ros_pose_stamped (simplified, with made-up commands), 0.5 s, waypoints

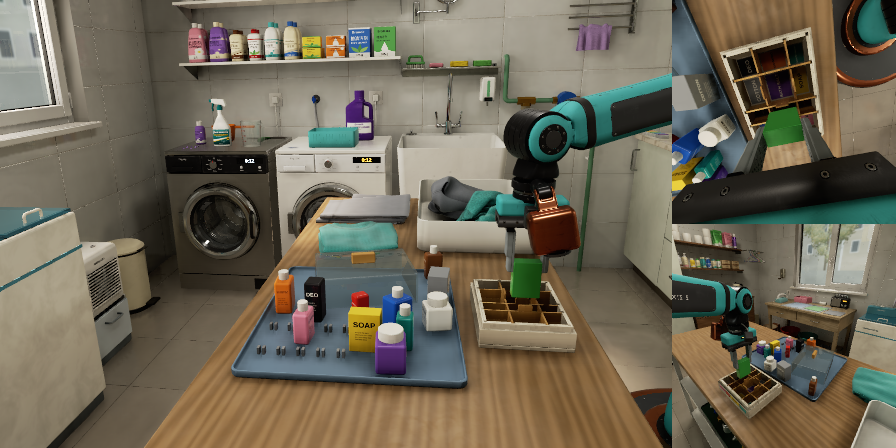R 478 227 946, 0 0 -100, -99 -13 0, 46. Base. Camera 541 1150 1293, 28 -91 -29, -96 -29 -3
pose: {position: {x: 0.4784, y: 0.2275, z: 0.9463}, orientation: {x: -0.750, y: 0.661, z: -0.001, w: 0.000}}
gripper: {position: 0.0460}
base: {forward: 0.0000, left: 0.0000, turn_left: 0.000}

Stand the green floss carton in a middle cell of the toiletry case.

pose: {position: {x: 0.4781, y: 0.2285, z: 0.9344}, orientation: {x: -0.750, y: 0.661, z: 0.000, w: 0.001}}
gripper: {position: 0.0363}
base: {forward: 0.0001, left: 0.0002, turn_left: 0.000}
